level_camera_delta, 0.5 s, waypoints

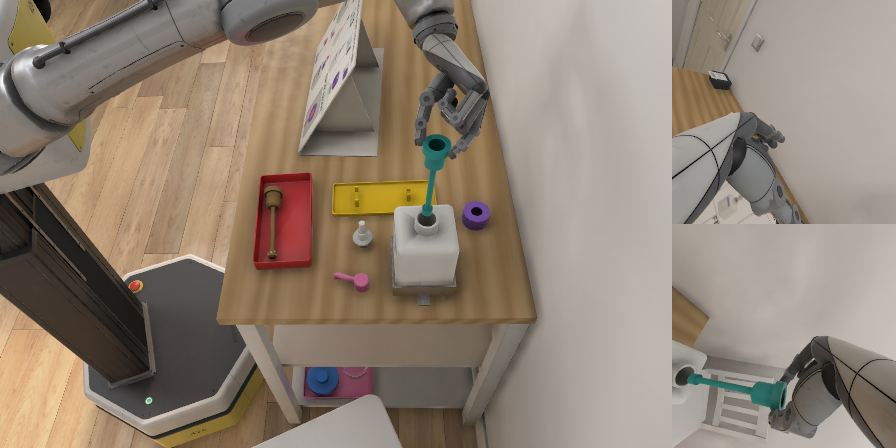R 111 567 549, -41 62 -67, 85 -1 -52, 22, tips 14 23 134, 18 74 135, 7 49 67, -12 47 60. L -101 478 1023, 73 34 -59, -56 -19 -81, 104, tips 9 10 133, 25 -112 135, 7 -113 135, -11 -113 131. Base. Camera 927, -6 81 58, 100 8 0

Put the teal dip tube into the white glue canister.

R498621501498500498485t503523494i501479494m500500500r500499500 L500500500500500500500m500500500 B500500500
